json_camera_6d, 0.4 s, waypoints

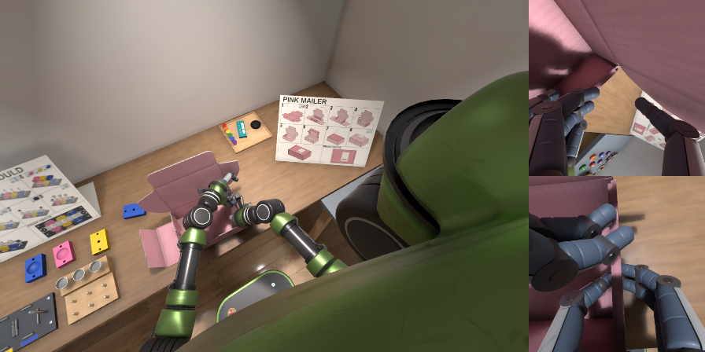R -101 145 925, -26 2 97, 87 -42 24, 3, tips 0 -8 146, 12 13 145, -12 12 144. L -117 48 893, 35 -6 94, 12 -99 -11, 52, tips 0 34 145, 12 -31 144, -12 -39 146. Base. Camera 914, 0 -50 -87
{"right": {"position": [-0.101, 0.145, 0.925], "rotation": [-0.413, -0.906, -0.091, 0.874, -0.422, 0.242], "gripper": 0.003, "thumb": [0.000, -0.008, 0.146], "index": [0.012, 0.013, 0.145], "middle": [-0.012, 0.012, 0.144]}, "left": {"position": [-0.117, 0.048, 0.893], "rotation": [-0.931, -0.145, 0.334, 0.116, -0.987, -0.108], "gripper": 0.052, "thumb": [0.000, 0.034, 0.145], "index": [0.012, -0.031, 0.144], "middle": [-0.012, -0.039, 0.146]}, "base": [0.000, 0.000, 0.000]}

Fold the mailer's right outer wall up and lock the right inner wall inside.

{"right": {"position": [-0.101, 0.143, 0.927], "rotation": [-0.412, -0.906, -0.095, 0.874, -0.422, 0.239], "gripper": 0.001, "thumb": [0.000, 0.015, 0.133], "index": [0.012, -0.007, 0.135], "middle": [-0.012, -0.007, 0.135]}, "left": {"position": [-0.160, 0.070, 0.855], "rotation": [-0.917, -0.255, 0.307, 0.237, -0.967, -0.096], "gripper": 0.068, "thumb": [0.000, 0.034, 0.145], "index": [0.012, -0.046, 0.147], "middle": [-0.012, -0.039, 0.147]}, "base": [0.000, 0.000, 0.000]}
